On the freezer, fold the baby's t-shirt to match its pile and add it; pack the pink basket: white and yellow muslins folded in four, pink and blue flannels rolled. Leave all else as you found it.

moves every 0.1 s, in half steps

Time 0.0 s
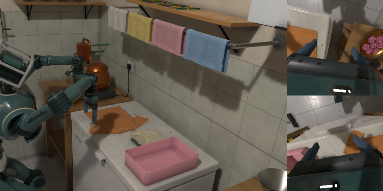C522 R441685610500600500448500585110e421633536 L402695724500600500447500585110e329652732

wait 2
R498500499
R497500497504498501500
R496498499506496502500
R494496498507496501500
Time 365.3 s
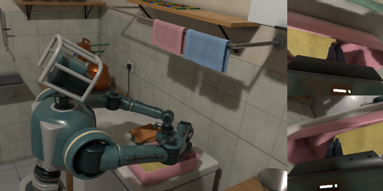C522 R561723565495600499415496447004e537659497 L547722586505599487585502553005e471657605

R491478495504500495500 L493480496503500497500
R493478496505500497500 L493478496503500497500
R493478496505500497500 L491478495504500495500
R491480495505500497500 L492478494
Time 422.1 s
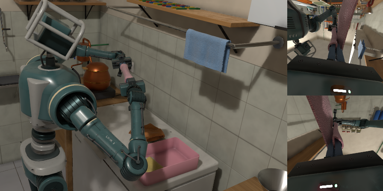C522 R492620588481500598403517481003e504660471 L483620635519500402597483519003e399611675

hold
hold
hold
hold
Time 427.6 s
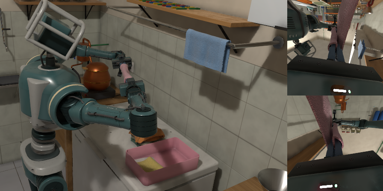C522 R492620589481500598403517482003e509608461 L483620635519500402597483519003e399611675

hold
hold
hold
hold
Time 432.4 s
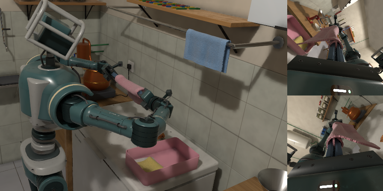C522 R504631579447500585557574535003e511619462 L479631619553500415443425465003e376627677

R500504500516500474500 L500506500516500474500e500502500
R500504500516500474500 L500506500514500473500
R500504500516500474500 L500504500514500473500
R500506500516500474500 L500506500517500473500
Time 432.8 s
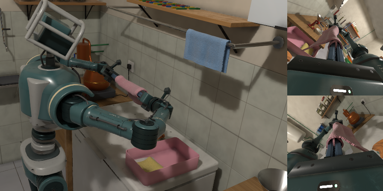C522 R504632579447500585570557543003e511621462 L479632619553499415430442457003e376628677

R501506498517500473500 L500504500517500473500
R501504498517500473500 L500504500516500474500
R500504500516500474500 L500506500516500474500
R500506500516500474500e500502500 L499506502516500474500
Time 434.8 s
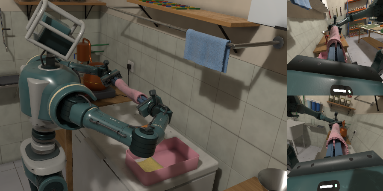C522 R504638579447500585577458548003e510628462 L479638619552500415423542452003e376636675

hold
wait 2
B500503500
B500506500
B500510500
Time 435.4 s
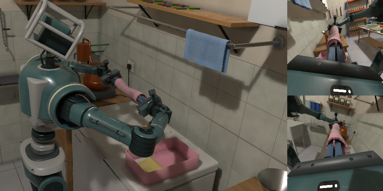C522 R503638581447500585577458548003e510628463 L478638621552500415423542452003e375636676

B500514500
R500500500 B499517500
B499520500
B500522500
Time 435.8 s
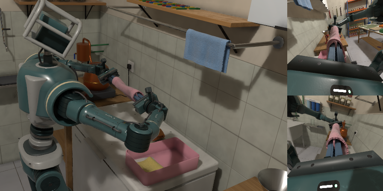C522 R499638587447500585577458548003e506628469 L474638627552500415423542452003e371636682

B500525500
B499528500
B499531500
B499532500
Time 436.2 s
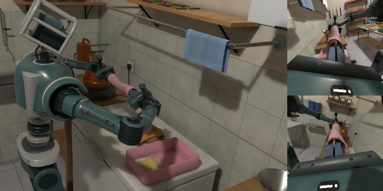C522 R493638596447500585577458548003e499628479 L468638636552500415423542452003e365636693

B499534500
B500536500
B500537500
B499537500
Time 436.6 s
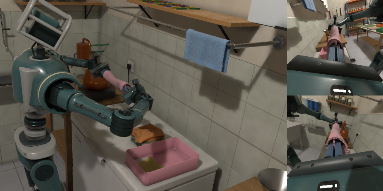C522 R484638611447500585577458548003e491628492 L458638652552500415423542452003e356636706

B499538499
B499539499
B499539500
R500500500 B499538500
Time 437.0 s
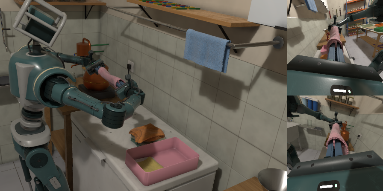C522 R474638626447500585577458548003e481628507 L449638666552500415423542452003e347636720

B499537500
B499536500
B499535500
B500533500
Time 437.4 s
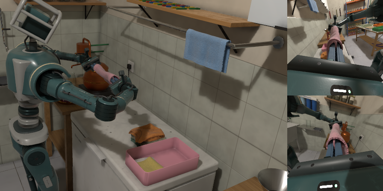C522 R466638639447500585577458548003e472628520 L441638679552500415423542452003e338636733

B500532500
B499529500
B499527500
B500524500
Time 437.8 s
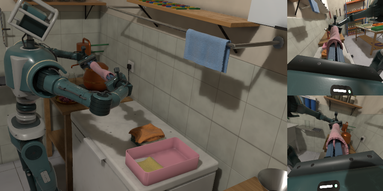C522 R459638649447500585577458548003e465628531 L434638689552500415423542452003e331636744

B500521500
B499518500
B499516500
B500512500
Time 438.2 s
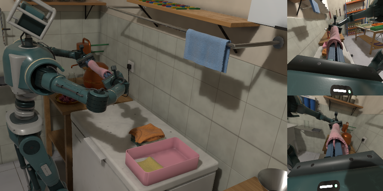C522 R454638656447500585577458548003e461628538 L429638696552500415423542452003e327636751

B500509500
B500505500
hold
hold
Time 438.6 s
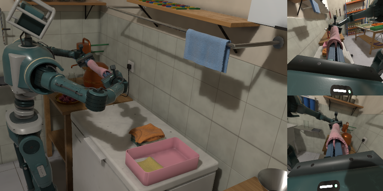C522 R454638657447500585577458548003e460628540 L429638697552500415423542452003e325636754

hold
hold
hold
hold
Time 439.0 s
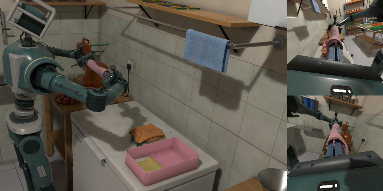C522 R454638657447500585577458548003e460628540 L429638697552500415423542452003e326636753

hold
R500506500e500506500 L500506500e500506500
R500516500e500516500 L500516500e500516500
R500526500e500526500 L500526500e500526500
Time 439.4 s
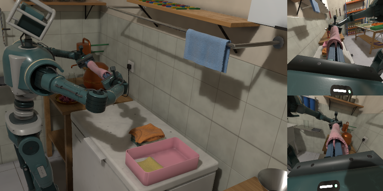C522 R454640657447500585577458548003e460629540 L429640697552500415423542453003e326637753

R500532500e500534500 L500532500e500534500
R500540500e500540500 L500540500e500540500
R500548500e500544500 L500548500e500544500
R500554500e500548500 L500554500e500548500
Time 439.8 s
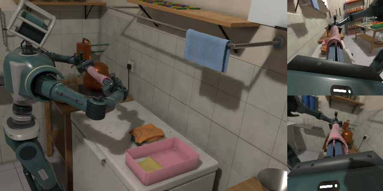C522 R454649657447500585577458548003e460638540 L429649697552500415423542452003e326646753

R500550500e500548500 L500550500e500548500
R500544500e500544500 L500544500e500544500
R500540500e500540500 L500540500e500540500
R500542500e500540500 L500542500e500540500
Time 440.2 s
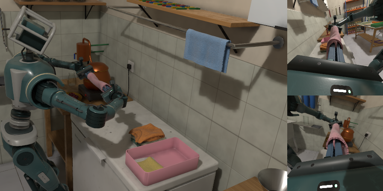C522 R454659657447500585577458548003e460648540 L429659697552500415423542452003e326656753

R500540500e500540500 L499538502e500540500
R500540500e498542499 L499540502e500542500
R501538498e498540499 L500538500e500540500
R501538498e498538499 L500538500e500538500
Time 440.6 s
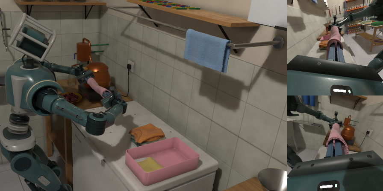C522 R454669657447500585577458548003e460657540 L429669697552500415423542453003e325665753

R500536500e500536500 L500536500e500536500
R500536500e500536500 L500538500e500536500
R500536500e500536500 L500536500e500536500
R500536500e500538500 L500536500e500538500
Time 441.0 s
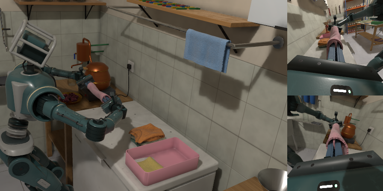C522 R454677657447500585577458548003e460665540 L429677697552500415423542452003e326673753

R500540500e500540500 L500540500e500540500
R500538500e500540500 L500538500e500540500
R500538500e500538500 L500538500e500538500
R500536500e500536500 L500538500e500536500
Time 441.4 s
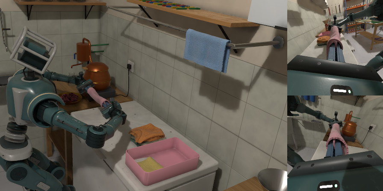C522 R454686657447500585577458548003e460674540 L429686697552500415423542453003e326681753

R500536500e500536500 L500538500e500536500
R500536500e500538500 L500536500e500536500
R500536500e500538500 L500534500e500536500
R500534500e500534500 L500534500e500536500
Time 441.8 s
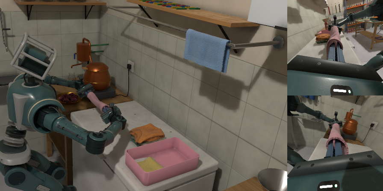C522 R454694657447500585577458548003e460682540 L429694697552500415423542452003e326689753

R500536500e500536500 L499536502e500536500
R500534500e498536499 L499534502e500536500
R501530498e498534499 L500530500e500534500
R501522498e500528497 L500522500e502528501
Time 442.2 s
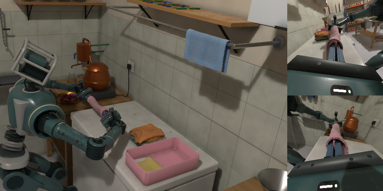C522 R454701657447500585577458548003e460690540 L429701697552500415423542453003e325697753

R500512500e500516497 L500512500e502518501
hold
hold
hold
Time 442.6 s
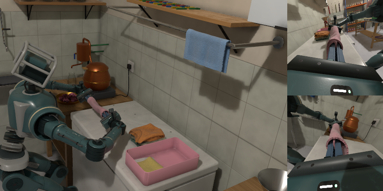C522 R454701657448500585577458548003e460692540 L429701697552500415423542453003e326699754

hold
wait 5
R497504500 L497504500
R494506501498500499500 L493506502502500501500
R492508501 L492508504
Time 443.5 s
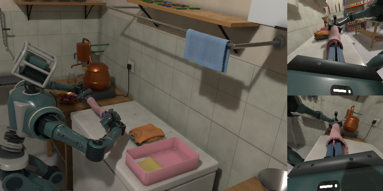C522 R453702657447500585577458548003e460692540 L428702697552500415422542453003e325699753

R492508501 L490508502503498500500
R492508501498500499500 L492508501503498500500
R492508501 L493508502
R493510502498498499500 L493508505502500501500
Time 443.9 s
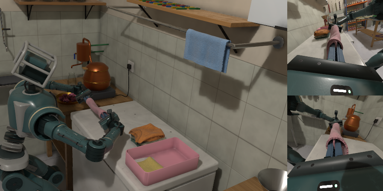C522 R451704658448502585577458548003e459692540 L426704698553501415423542453003e323699753

R493510505497498497500 L493508505503500503500
R493508505 L492510504
R493508502 L492510504503500500500
R496510502497500497500 L495510503504500501500
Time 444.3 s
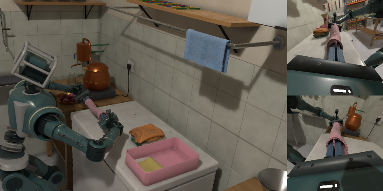C522 R450705658447503585576458550003e460692541 L425706699553503415422542453003e321698753

R496512505 L496510505
R496510505497500497500 L496510505503500503500
R496512502497500497500 L496512505503500503500
R497512500495500496500 L497512503506500502500
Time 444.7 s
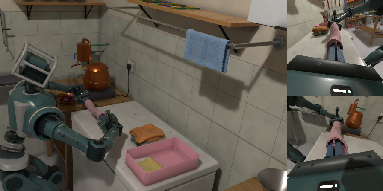C522 R449708659447507585575458551003e460692541 L424708699553506415421542454003e320698753

R500512503495500496500 L497512503506500502500
R503510505495500496500 L502510504506500502500
R506510505497500495500 L505510507506500502500
R507510504497500495500 L506510505507500501500
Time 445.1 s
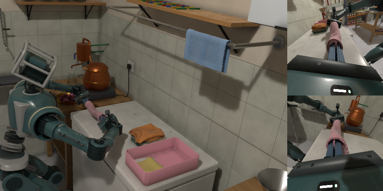C522 R449711660447511584574458552003e461692542 L424711700553511416421542456003e321698753

R507508504497500495500 L508506506
R509506505497500495500 L509506508504500501500
R509506505 L508506506504502501500
R509506505497500497500 L509506505506502499500
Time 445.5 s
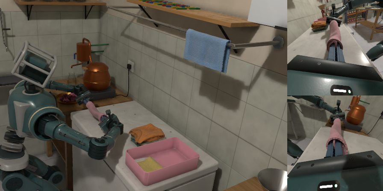C522 R451712661448514584573457553003e462691544 L426712701552514416420543458003e323698753

R509506505497500495500 L509504508506500499500
R509504505 L508504506506500499500
R509504505498498496500 L508504506506500499500
R512504505497498495500 L509506508506500502500
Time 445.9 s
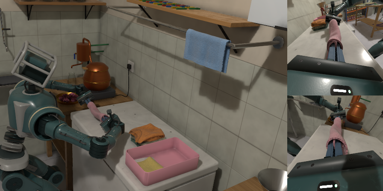C522 R453713663448518583571456554003e463691546 L428713703552517416420545460003e325698754

R511504506497500495500 L508506506506500502500
R509506505498500496500 L508504506506500499500
R509506505499500494500 L509504508507500498500
R509504505498500493500 L509504508506500499500
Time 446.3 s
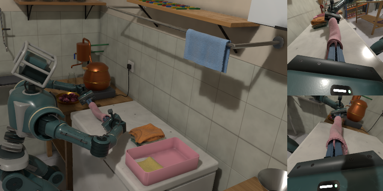C522 R455714664448521583570454555003e464691547 L430714704552521417420546462003e327698754

R510504503497498495500 L508506506506502499500
R510504503497498495500 L509506505507502498500
R511506506498500493500 L511504506508500499500
R509504505499498492500 L508504506508500499500
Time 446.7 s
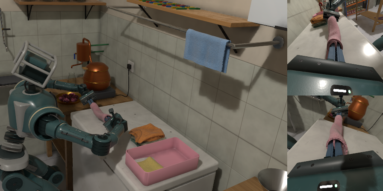C522 R457715665449525582567452556003e465690549 L432715705551525418420548465003e329698754

R509504505499498492500 L508504506507502498500
R509504505498498493500 L509504508507502498500
R510504503498498493500 L509504508507502498500
R509504505499498492500 L508504506507502498500
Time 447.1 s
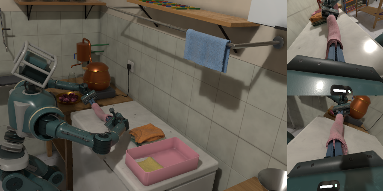C522 R459716666449528581564449558003e465689551 L434716706550528418420551468003e332698754

R511504506499498492500 L508504506507502498500
R512504505499498492500 L509504508510502498500
R510504503499498492500e504490508 L509504508510502498500
R509504505499498492500e504488508 L508504506508502496500
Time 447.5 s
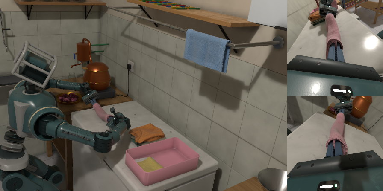C522 R461717668450532580560446559003e466688553 L436717708549532419420554473003e334697754

R511504506500498490500 L508504506509502495500
R509504505499496489500 L509504508509502495500
R507502504500496487500 L508504506511504493500
R507504504501496486500 L506504505512504492500
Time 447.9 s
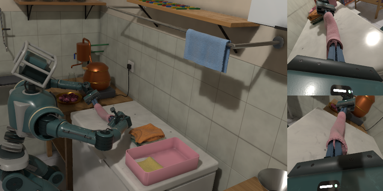C522 R463718669450535579555442560003e467687555 L438718709549535420422558477003e336697754

R506504502504494485500 L505504504513506490500
R503504500506492484500 L503504503513506487500
R501504498508492484500 L499502502511506486500e499492502
R500502497508492484500 L497502500511508486500
